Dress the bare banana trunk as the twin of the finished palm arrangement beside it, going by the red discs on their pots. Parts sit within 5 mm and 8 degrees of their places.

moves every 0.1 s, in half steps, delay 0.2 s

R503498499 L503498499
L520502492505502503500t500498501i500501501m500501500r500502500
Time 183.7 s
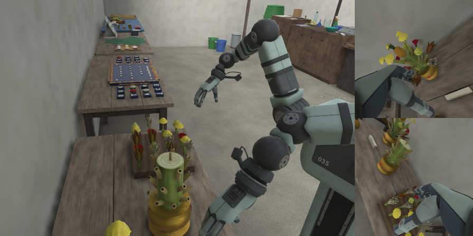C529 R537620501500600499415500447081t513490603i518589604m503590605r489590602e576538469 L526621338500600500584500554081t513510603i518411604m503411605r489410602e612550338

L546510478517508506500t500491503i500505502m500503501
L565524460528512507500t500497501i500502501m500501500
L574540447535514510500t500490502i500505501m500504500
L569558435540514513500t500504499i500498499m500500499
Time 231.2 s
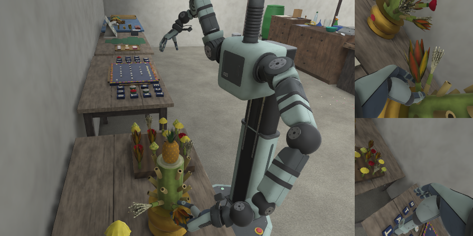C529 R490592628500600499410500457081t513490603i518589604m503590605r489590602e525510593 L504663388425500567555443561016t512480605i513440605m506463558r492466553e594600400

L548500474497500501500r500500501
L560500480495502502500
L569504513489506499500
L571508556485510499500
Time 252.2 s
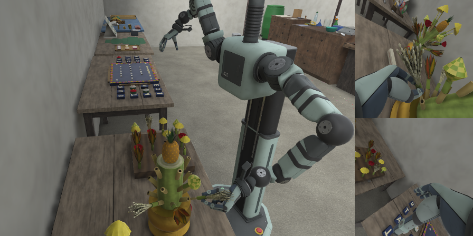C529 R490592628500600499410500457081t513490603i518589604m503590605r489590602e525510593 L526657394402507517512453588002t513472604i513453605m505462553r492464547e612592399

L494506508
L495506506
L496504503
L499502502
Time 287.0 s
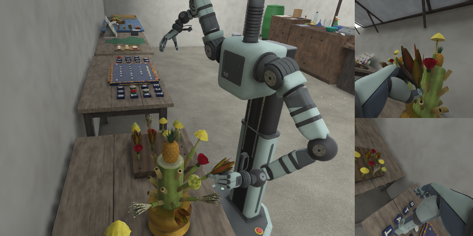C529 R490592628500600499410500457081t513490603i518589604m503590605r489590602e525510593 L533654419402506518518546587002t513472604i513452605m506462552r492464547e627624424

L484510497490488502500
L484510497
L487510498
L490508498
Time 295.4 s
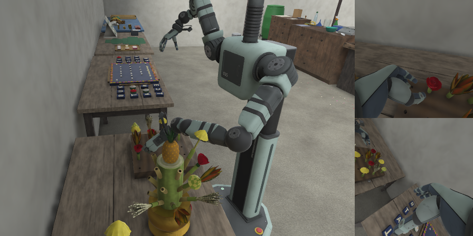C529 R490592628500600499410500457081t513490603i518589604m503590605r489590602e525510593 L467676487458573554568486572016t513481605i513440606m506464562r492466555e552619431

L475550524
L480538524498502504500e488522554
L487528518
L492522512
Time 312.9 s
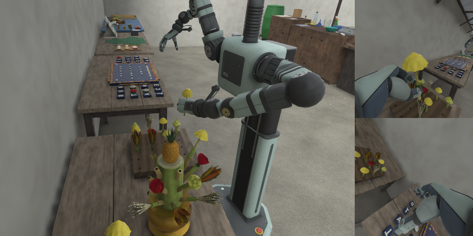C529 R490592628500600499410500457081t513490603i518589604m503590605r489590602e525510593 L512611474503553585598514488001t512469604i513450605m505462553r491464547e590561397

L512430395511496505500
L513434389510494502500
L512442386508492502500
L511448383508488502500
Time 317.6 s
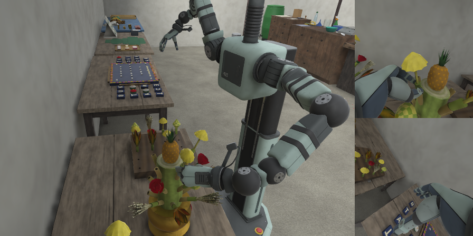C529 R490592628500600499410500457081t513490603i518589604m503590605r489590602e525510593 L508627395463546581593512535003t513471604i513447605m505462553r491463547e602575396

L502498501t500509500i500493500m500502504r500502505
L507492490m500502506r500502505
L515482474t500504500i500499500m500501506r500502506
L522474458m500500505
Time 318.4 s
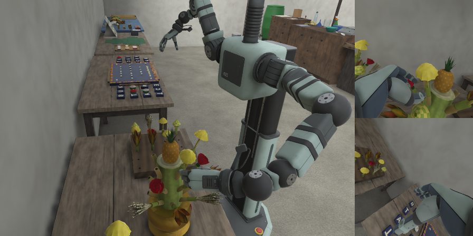C529 R490592628500600499410500457081t513490603i518589604m503590605r489590602e525510593 L512620382463547580593512536016t513481604i513441605m506464562r491467555e603574396

L462428444475496497500
L442420488478496500500
L434420533485500508500
L439424564490500515500
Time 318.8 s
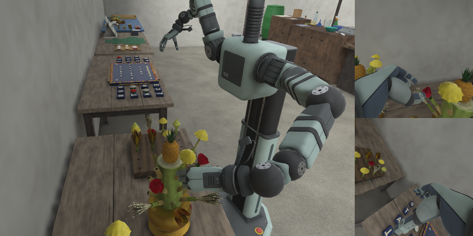C529 R490592628500600499410500457081t513490603i518589604m503590605r489590602e525510593 L506606370462560571592517535016t513481604i513441605m506464562r491467555e596566396

L444428575496500522500e513480504
L451432574496498527500e515492501
L457440566495496529500
L460438552493494528500
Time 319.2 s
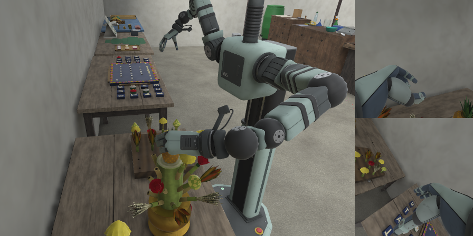C529 R490592628500600499410500457081t513490603i518589604m503590605r489590602e525510593 L492591385453557568588532534016t513481604i513441605m506464562r491467555e598561397

L464440534492492525500
L475458519494494517500
L491482509
hold
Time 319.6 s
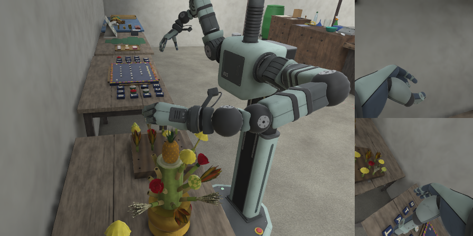C529 R490592628500600499410500457081t513490603i518589604m503590605r489590602e525510593 L484579393441551562580548536016t513481604i513441605m506464562r491467555e597559397

hold
hold
hold
B500501500
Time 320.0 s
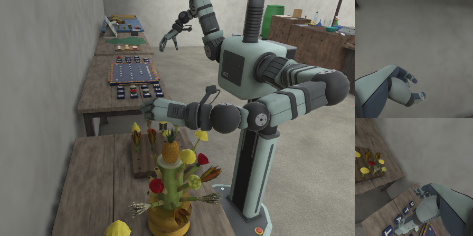C529 R490592628500600499410500457081t513490603i518589604m503590605r489590602e525510593 L484579393440551562579549536016t513481604i513441605m506464562r491467555e597559397

B501506498
B502515495
B504526493
L507502490502500501500 B505535491
B506543488
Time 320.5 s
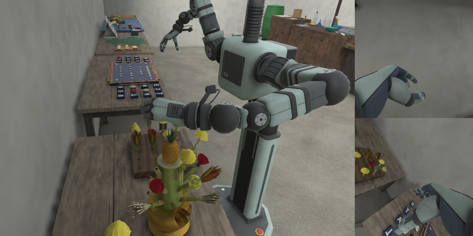C529 R492593627501600499409500457081t513490603i518589604m503590605r489590602e527510588 L483579391441551562580549535016t513481604i513441605m506464562r491467555e598559391

B507550486
B508555485
B509559483
B510562482
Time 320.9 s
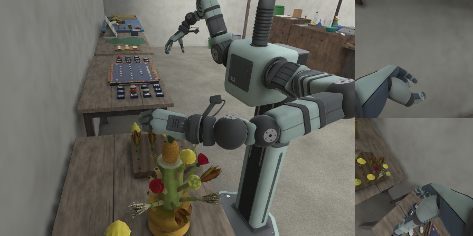C529 R502592610500600499408500461081t513490603i518589604m503590605r489590602e536510570 L485579375443550565581549533016t513481604i513441605m506464562r491467555e598559370

B510564482
B509562483
B509562483
B509558483
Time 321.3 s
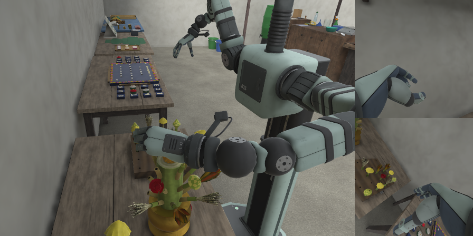C529 R514592588500600499406500466081t513490603i518589604m503590605r489590602e546510546 L484579354447551568583549528016t513481604i513441605m506464562r491467555e598559344

B508554484
B507547487
B505540489
L500496509 B504532491
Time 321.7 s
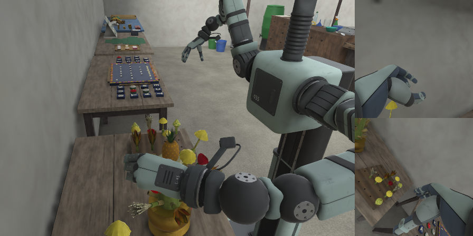C529 R525592567500600499404500471081t513490603i518589604m503590605r489590602e554510525 L483579335450550571584549524016t513481604i513441605m506464562r491467555e596559320

B503523493
B502513496
hold
hold
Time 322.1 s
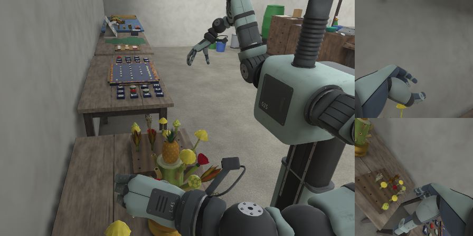C529 R530592556500600499404500473081t513490603i518589604m503590605r489590602e558510516 L483579325452550572584549522016t513481604i513441605m506464562r491467555e595559310

hold
hold
hold
hold
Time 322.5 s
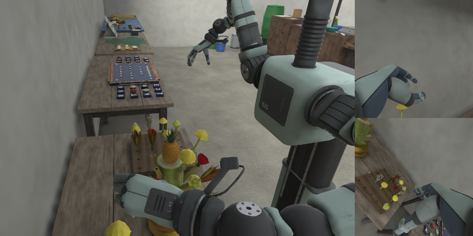C529 R529593557500600499404500473081t513490603i518589604m503590605r489590602e558510516 L482579327452551572584549522016t513481604i513441605m506464562r491467555e595559310

hold
hold
hold
hold
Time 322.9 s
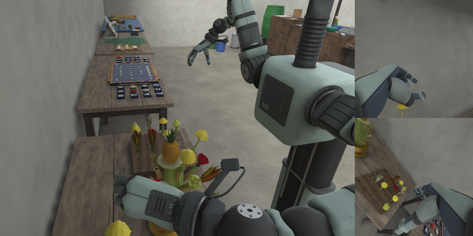C529 R529592556500600499404500473081t513490603i518589604m503590605r489590602e558510516 L482579325452550572584549522016t513481604i513441605m506464562r491467555e595559310

Ri499500500m500492500r500497501
Ri497500500m500471494r500480499
Ri496500500m501453476r501451484
Ri496500500m502456463r502448462
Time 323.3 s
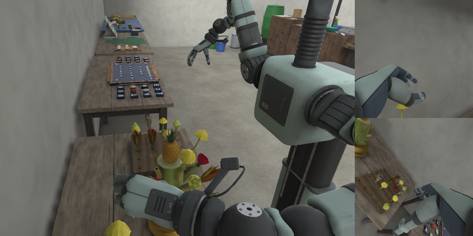C529 R529592557500600499404500473081t513490603i517589604m503586605r489588603e558510516 L482579326452551572584549522016t513481604i513441605m506464562r491467555e595559310

Rm502474466r502465457
hold
hold
Rm500500495r500500495
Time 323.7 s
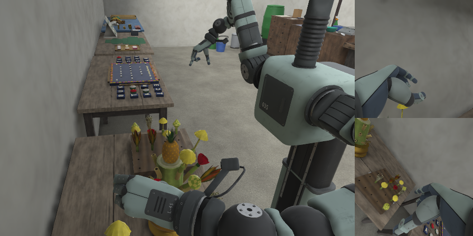C529 R529592557500600499404500473061t513490603i513588604m505537569r491534565e558510516 L482579326452551572584549522016t513481604i513441605m506464562r491467555e595559310

R498498499501506498500t500502501i500497501r500500496
R487496496503522495500t500505501i500494501
R473500492504536491500t500509501i500491501
R464518487506544487500t500511501i500490500
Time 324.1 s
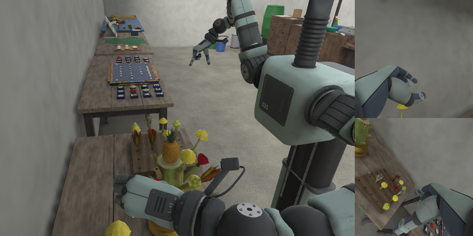C529 R529592557501600500403501477059t513490603i513586605m505537563r491534556e556509512 L482579326452551572584549522016t513481604i513441605m506464562r491467555e595559310

R461540488507548486500t500510501i500493499
R463560494507550486500
R466572497505550489500t500505499i500496499
R471582500504550495500t500507499i500494500
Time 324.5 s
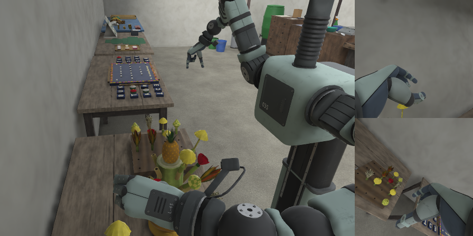C529 R521598554512599502401512511040t513502606i513573606m505537562r491534555e541512500 L482579325452551572584549522016t513481604i513441605m506464562r491467555e595559310

R474592503505552498500t500508499i500491500
R478598505504550502500t500509500i500489500e426566487
R480604506503550508500t500509500i500495500e429574500
R485606508501550516500t500508500i500495500e439576511
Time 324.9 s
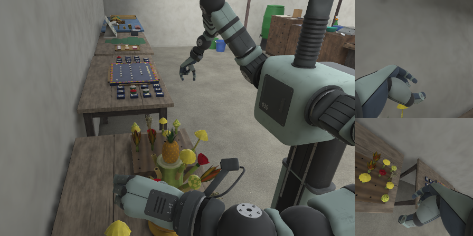C529 R515617554517599500413515547029t513510605i513566606m505537562r491534555e526523496 L482579326452551572584549522016t513481604i513441605m506464562r491467555e595559310

R493608510499548520500t500504499i500493499
R501602512499546526500t500499500i500499500
R506596512499544530500t499501500i499499500
R509588509498540532500t500507499i500493499m500500499
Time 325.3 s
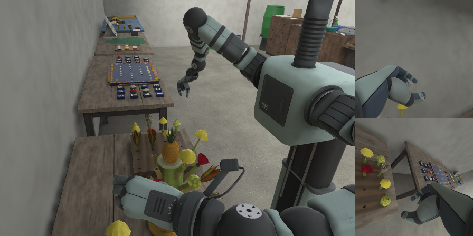C529 R512640555505600496435507576018t513518604i513559605m505537562r491534555e515540501 L482579326452551572584549522016t513481604i513441605m506464562r491467555e595559310

R512580508497538534500t499500500i499500500m501500500
R515572505496538536500t500501500i500501500m500500501
R516564503495538538500m500500501
R515556501495536538500
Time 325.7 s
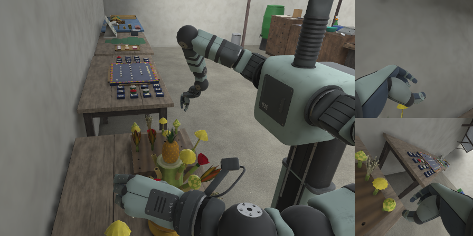C529 R513659557480598496461495592014t513520604i513556605m506537562r491534555e512556511 L482579326452551572584549522016t513481604i513441605m506464562r491467555e595559310

R516552499494536539500
R515546496493536539500
R510540494493534534500
R502536492493530530500
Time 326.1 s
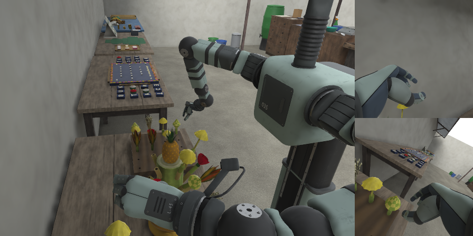C529 R515671557452588502490492599017t513519604i513559605m505537563r491534555e520567530 L482579326452551572584549522016t513481604i513441605m506464562r491467555e595559310

R495534491492528525500e595558579
R487532494492524521500e577552557
R479532499495518515500
R479526499496510509500
